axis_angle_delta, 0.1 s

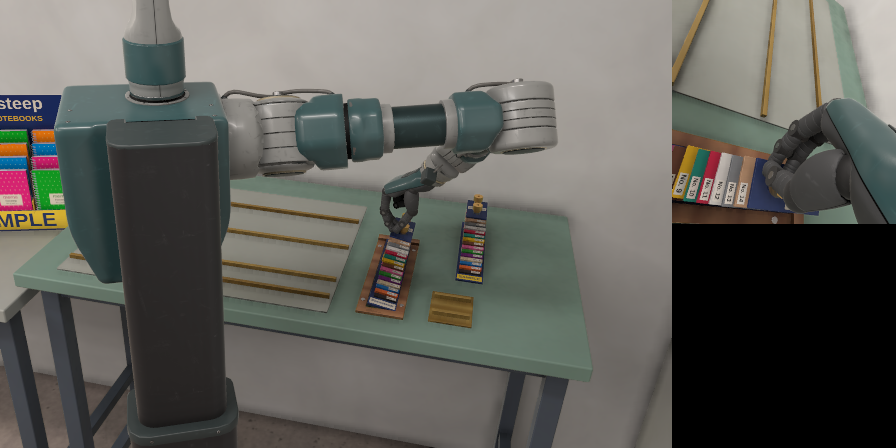R 333 -466 79, 1 1 -100, 71 71 1, 0, tips 25 45 121, 23 54 124, 5 52 121, -10 43 56, -22 41 51. Base. Camera -854 7 768, 84 -24 -48, -25 -97 4

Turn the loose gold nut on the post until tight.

position: 0.0 0.0 0.0; rotation: -0.99 -0.14 0.07 0.4; gripper: 0.0; thumb: -0.8 0.7 -0.3; index: -0.1 -0.4 -0.2; middle: 0.0 -0.1 0.0; ring: 0.0 0.0 0.0; little: 0.1 -0.1 0.1
base: 0.0 0.0 0.0
